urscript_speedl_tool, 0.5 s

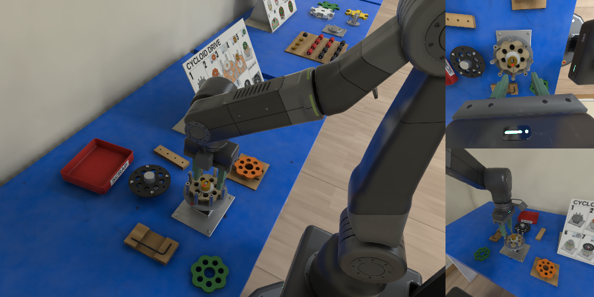R 18 578 493, 0 100 -1, 91 0 -41, 49. Base. Camera 736, 6 69 72, 100 -9 0

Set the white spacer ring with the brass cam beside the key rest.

speedl(in_tool([0.046, -0.029, 0.027, 0.00, 0.00, 0.10]), a=5)
rq_move(142)
set_base([0.000, 0.000, 0.000])
